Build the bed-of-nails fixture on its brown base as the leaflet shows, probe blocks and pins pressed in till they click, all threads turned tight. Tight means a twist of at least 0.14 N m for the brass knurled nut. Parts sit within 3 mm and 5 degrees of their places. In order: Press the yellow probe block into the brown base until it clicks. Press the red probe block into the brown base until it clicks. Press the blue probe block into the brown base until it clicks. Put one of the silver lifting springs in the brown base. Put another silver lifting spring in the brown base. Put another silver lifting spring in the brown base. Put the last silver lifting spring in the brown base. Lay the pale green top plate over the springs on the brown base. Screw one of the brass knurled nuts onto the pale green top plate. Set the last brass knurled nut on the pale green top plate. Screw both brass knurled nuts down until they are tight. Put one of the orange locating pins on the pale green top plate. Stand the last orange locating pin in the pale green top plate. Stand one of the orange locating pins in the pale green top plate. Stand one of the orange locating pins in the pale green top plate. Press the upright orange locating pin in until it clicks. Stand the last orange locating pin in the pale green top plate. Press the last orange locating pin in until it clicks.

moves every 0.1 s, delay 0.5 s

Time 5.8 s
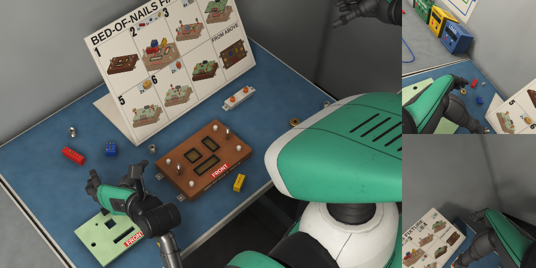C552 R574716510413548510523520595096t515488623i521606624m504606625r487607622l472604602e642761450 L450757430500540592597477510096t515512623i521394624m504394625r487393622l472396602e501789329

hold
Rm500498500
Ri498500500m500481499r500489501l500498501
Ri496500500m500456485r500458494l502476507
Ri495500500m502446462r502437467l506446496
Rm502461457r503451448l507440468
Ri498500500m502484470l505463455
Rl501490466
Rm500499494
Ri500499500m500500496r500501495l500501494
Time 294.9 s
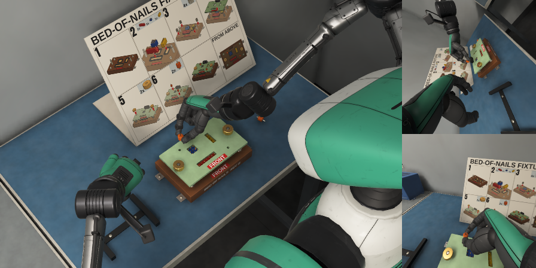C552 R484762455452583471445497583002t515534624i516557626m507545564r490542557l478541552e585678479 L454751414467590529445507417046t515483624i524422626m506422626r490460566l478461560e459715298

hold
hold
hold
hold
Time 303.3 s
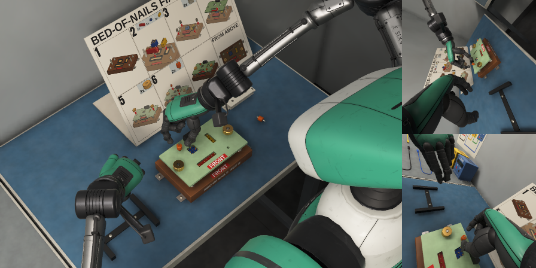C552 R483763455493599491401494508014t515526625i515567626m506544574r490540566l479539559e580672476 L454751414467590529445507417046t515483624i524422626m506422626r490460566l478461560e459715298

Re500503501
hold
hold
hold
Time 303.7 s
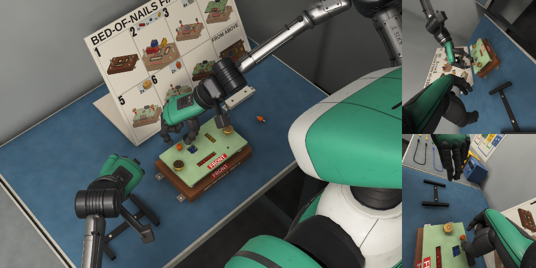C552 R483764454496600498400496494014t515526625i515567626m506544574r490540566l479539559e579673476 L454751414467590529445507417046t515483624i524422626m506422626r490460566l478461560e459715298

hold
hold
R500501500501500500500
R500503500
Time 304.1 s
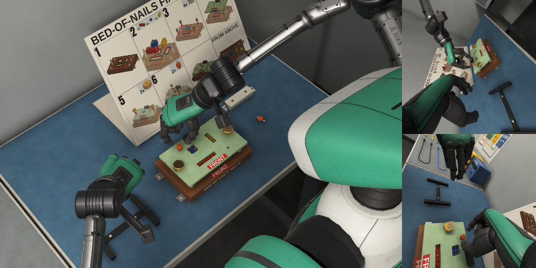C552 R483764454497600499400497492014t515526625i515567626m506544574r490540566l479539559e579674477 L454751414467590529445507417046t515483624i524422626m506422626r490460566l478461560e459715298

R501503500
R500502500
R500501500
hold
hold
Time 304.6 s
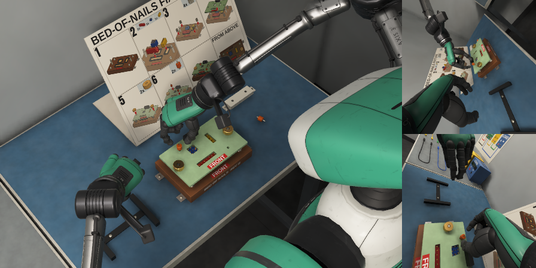C552 R483764454497600500400497491014t515526625i515567626m506544574r490540566l479539559e579674477 L454751414467590529445507417046t515483624i524422626m506422626r490460566l478461560e459715298

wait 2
R500501500t500506500i500494500
hold
Rt500506500i501493500
R500500499t500505500i501493500
Rt500505500i501493500
Rt500505500i501493500
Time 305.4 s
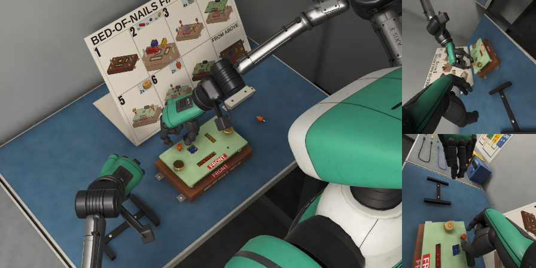C552 R483765454497600500400497491013t515527625i515566626m506544574r490540566l479539559e579674477 L454751414467590529445507417046t515483624i524422626m506422626r490460566l478461560e459715298

Rt500505499i501494499
Rt500506499
Rt500503499i500498499
Rt501505498i501494498
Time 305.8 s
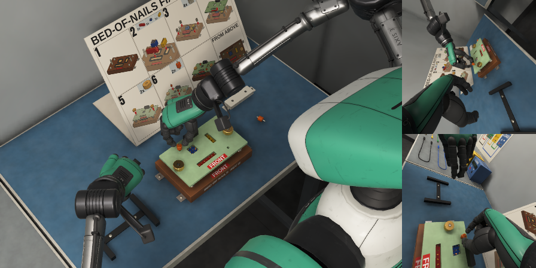C552 R483765454497600500400497491001t515534625i516557626m506544574r490540566l479539559e579674477 L454751414467590529445507417046t515483624i524422626m506422626r490460566l478461560e459715298

Rt501509497i502489496m500500497r500500497l500500497
Rt501510497i502488496
Rm500500497r500500497
R501500501m500500497r500500497l501501498
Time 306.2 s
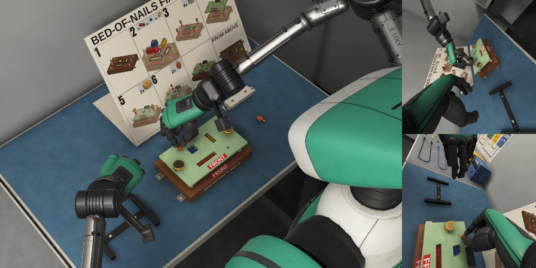C552 R483765454497600500400497491000t515538625i517553626m506544574r490540566l479539559e579674477 L454751414467590529445507417046t515483624i524422626m506422626r490460566l478461560e459715298

R501501501m500500497l501501498
R500502501i501491496m500500497r500500497l501501498
R500503500m500500497l500500498
R500503500m500500497r500501497l500500498
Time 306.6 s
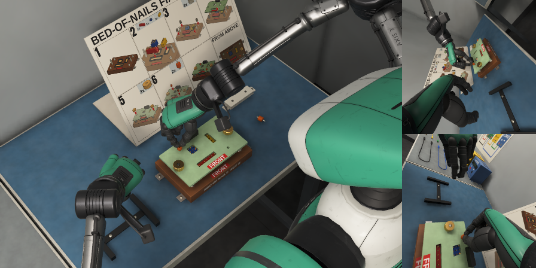C552 R483765454497600500400497491000t515539624i517551626m506544571r490540563l479539557e579674477 L454751414467590529445507417046t515483624i524422626m506422626r490460566l478461560e459715298

R500503500
Rt502510497m500500497r500501498l500501498
hold
hold
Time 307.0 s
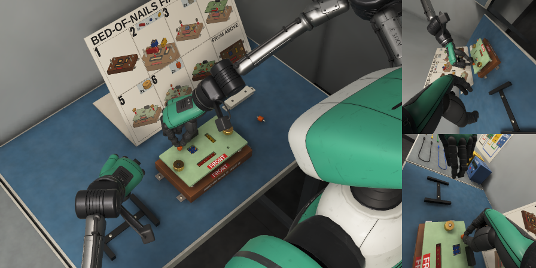C552 R483766455497600500400497491000t515538624i517551625m506544568r490540560l479540554e579675477 L454751414467590529445507417046t515483624i524422626m506422626r490460566l478461560e459715298

Rm500501499r499501499
hold
hold
R500503501e501505502
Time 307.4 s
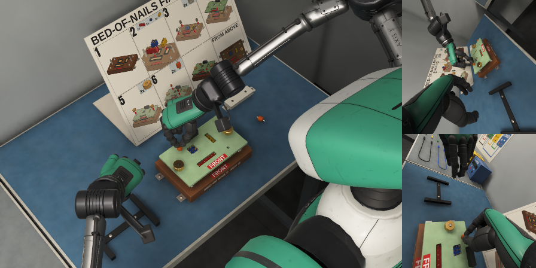C552 R483766454497600500400497491000t515538624i517551625m506544564r490541557l479541552e578675477 L454751413467590529445507417046t515483624i524422626m506422626r490460566l478461560e459715298

R500505501
R500506502
R500507501
R500508501
R501509501
R501509501
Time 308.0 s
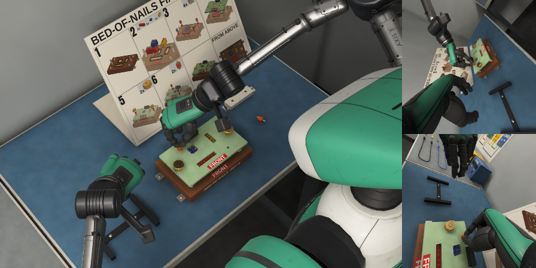C552 R483766454497600500400497491000t515538624i517551625m506545563r490542556l478541551e579676477 L454751413467590529445507417046t515483624i524422626m506422626r490460566l478461560e459715298

R501509501
Rt503511496i501491497r500501499
R501508501
hold
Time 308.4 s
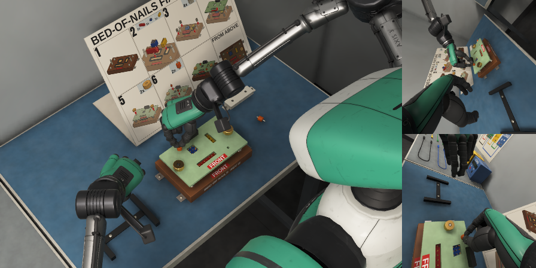C552 R483767455497600500400497491000t514538624i517551625m506545563r490542556l478541551e578676477 L455751413467590529445507417046t515483624i524422626m506422626r490460566l478461560e459715298

hold
hold
R501505502
R501503501
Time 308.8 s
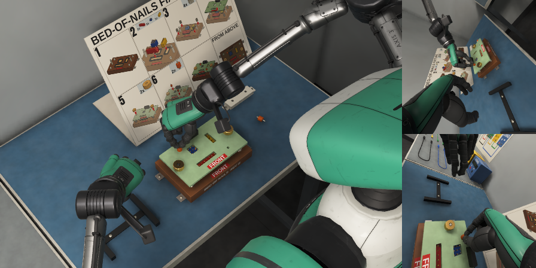C552 R483767455497600500400497491000t515539624i517551625m506545563r490543556l478541551e578677477 L455751413467590529445507417046t515483624i524422626m506422626r490460566l478461560e459715298

R501500501
R501499500
R500499500
R500499500
hold
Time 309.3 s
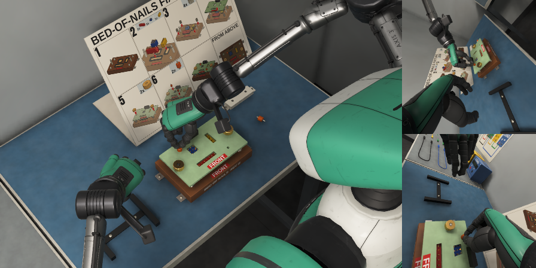C552 R483767455497600500400497491000t515539624i517551625m506545563r490543556l478541551e578676477 L454751413467590529445507417046t515483624i524422626m506422626r490460566l478461560e459715298

hold
hold
hold
Rt502509497i501492497
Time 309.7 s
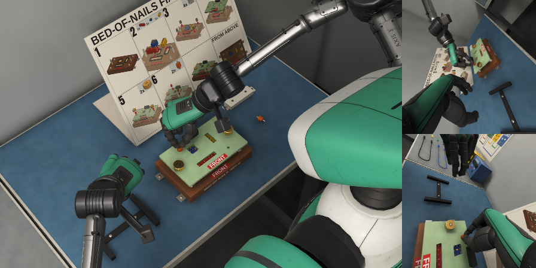C552 R483767455497600500400497491000t515539624i517551625m506545563r490543556l478541551e578676477 L454751414467590529445507417046t515483624i524422626m506422626r490460566l478461560e459715298

Rt501504499i501496499
Rt500499500i500501500
Rt500499500
Rt500499500i500502500
Rt500499500i499503500
Rt500497500i499506500
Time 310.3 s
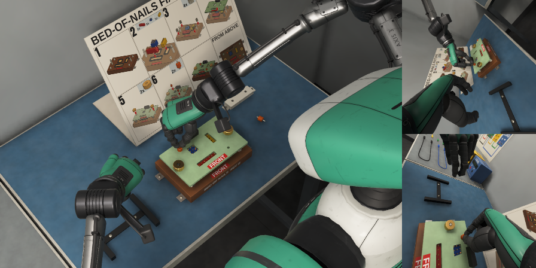C552 R483767455497600500400497491000t515539624i516552626m506545563r490543556l478541551e579676477 L454751414467590529445507417046t515483624i524422626m506422626r490460566l478461560e459715298

Rt500490500i497519500m500499505r500498504l500499502
Rt500487500i498524497m500499506r500499504l500498505
Rt500492500i499515497m500500505r500498507l500499504
Ri500504500m500500502
Ri500497502m500500505r500500503l501500502
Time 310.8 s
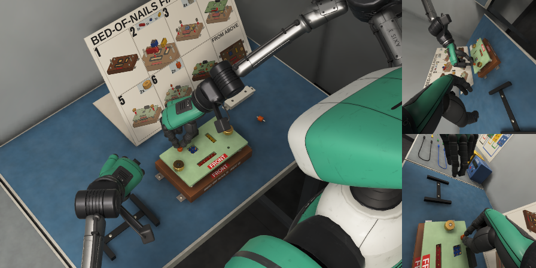C552 R483767455497600500400497491000t515535624i517552626m506545563r490543556l478541551e578676477 L454751414467590529445507417046t515483624i524422626m506422626r490460566l478461560e459715298

Rm500499504r500500502
Rm500499504r500500502l500500502
Rm500500502r500500502l500500502
R500498500
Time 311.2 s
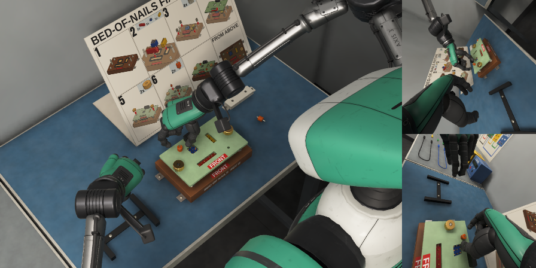C552 R483767455497600500400497491019t515525624i515572624m506544569r490540563l478540556e578676477 L454751414467590529445507417046t515483624i524422626m506422626r490460566l478461560e459715298

R500495500
R500490500
R501486500l501499501
R502481499501498501500
R503477498503496502500e511492500
